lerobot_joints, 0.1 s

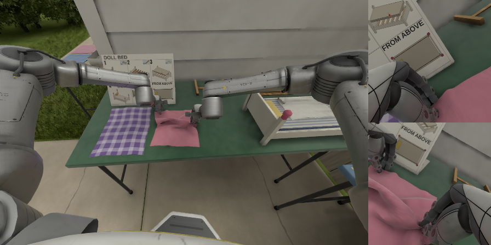R joints 89 39 -95 101 -132 53 -85, 611 8 44, 1 16 -99, 99 16 3, 0, tips 18 49 132, 25 58 135, 6 55 134, -11 51 131. L joints 84 56 -100 91 -129 46 -93, 702 218 16, 6 -7 -100, -99 -15 -5, 8, tips 17 -39 133, 25 -63 135, 6 -63 135, -11 -63 131. Torso joints 631. Base. Head 6 48. Camera 134 9 568, 66 7 -75, 11 -99 0
{"right_j1.pos": 89.1, "right_j2.pos": 39.1, "right_j3.pos": -95.2, "right_j4.pos": 101.1, "right_j5.pos": -131.7, "right_j6.pos": 53.1, "right_j7.pos": -85.4, "right_grip.pos": 0, "right_thumb_x.pos": 18.5, "right_thumb_y.pos": 48.9, "right_thumb_z.pos": 131.7, "right_index_x.pos": 24.9, "right_index_y.pos": 57.6, "right_index_z.pos": 135.4, "right_middle_x.pos": 5.7, "right_middle_y.pos": 54.8, "right_middle_z.pos": 134.5, "right_ring_x.pos": -11.3, "right_ring_y.pos": 51.2, "right_ring_z.pos": 131.2, "left_j1.pos": 83.7, "left_j2.pos": 55.7, "left_j3.pos": -99.6, "left_j4.pos": 90.9, "left_j5.pos": -129.5, "left_j6.pos": 45.9, "left_j7.pos": -92.7, "left_grip.pos": 7, "left_thumb_x.pos": 16.7, "left_thumb_y.pos": -39.2, "left_thumb_z.pos": 133.5, "left_index_x.pos": 25.1, "left_index_y.pos": -63.2, "left_index_z.pos": 135.1, "left_middle_x.pos": 6.4, "left_middle_y.pos": -62.7, "left_middle_z.pos": 135.2, "left_ring_x.pos": -11.3, "left_ring_y.pos": -63.5, "left_ring_z.pos": 131.1, "t1.pos": 631.5, "forward.pos": 0.0, "left.pos": 0.0, "turn_left.pos": 0.0, "pan.pos": 6.0, "tilt.pos": 48.0}

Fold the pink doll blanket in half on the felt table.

{"right_j1.pos": 89.1, "right_j2.pos": 39.2, "right_j3.pos": -95.1, "right_j4.pos": 101.1, "right_j5.pos": -131.7, "right_j6.pos": 53.0, "right_j7.pos": -85.4, "right_grip.pos": 0, "right_thumb_x.pos": 21.5, "right_thumb_y.pos": 75.0, "right_thumb_z.pos": 117.7, "right_index_x.pos": 20.8, "right_index_y.pos": 38.7, "right_index_z.pos": 125.9, "right_middle_x.pos": 5.7, "right_middle_y.pos": 46.0, "right_middle_z.pos": 129.7, "right_ring_x.pos": -11.3, "right_ring_y.pos": 51.9, "right_ring_z.pos": 131.2, "left_j1.pos": 83.5, "left_j2.pos": 54.8, "left_j3.pos": -99.6, "left_j4.pos": 88.5, "left_j5.pos": -128.9, "left_j6.pos": 44.8, "left_j7.pos": -93.8, "left_grip.pos": 0, "left_thumb_x.pos": 17.1, "left_thumb_y.pos": -45.8, "left_thumb_z.pos": 131.1, "left_index_x.pos": 24.1, "left_index_y.pos": -58.7, "left_index_z.pos": 133.6, "left_middle_x.pos": 6.4, "left_middle_y.pos": -60.7, "left_middle_z.pos": 134.1, "left_ring_x.pos": -11.3, "left_ring_y.pos": -58.4, "left_ring_z.pos": 131.1, "t1.pos": 631.3, "forward.pos": -0.1, "left.pos": 0.2, "turn_left.pos": 0.0, "pan.pos": 6.1, "tilt.pos": 48.0}
